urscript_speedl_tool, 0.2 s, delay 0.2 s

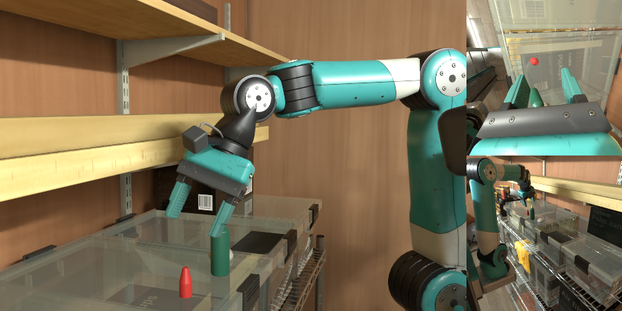R -53 154 592, -40 89 -20, -91 -35 24, 57. Camera 413, 0 11 99, 100 0 0

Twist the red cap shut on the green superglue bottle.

speedl(in_tool([0.025, 0.002, 0.063, 0.69, -0.15, -1.29]), a=5)
rq_move(108)
